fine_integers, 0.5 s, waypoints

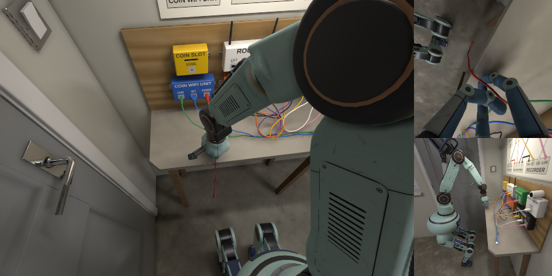R 364 133 782, 8 0 -100, 100 -2 8, 12, tips 0 28 100, 7 2 145, -6 2 145. Base. Head -8 57. Camera 50 201 1396, 54 -7 -84, -13 -99 0
36362,13271,78210,21962,21609,885,1189,0,2800,9951,657,249,14549,-634,248,14531,0,0,0,-1318,9997

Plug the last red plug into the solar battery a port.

35006,13237,77993,21960,21619,875,847,0,2809,10250,457,224,14472,-437,262,14450,-15,17,1,-1317,9980
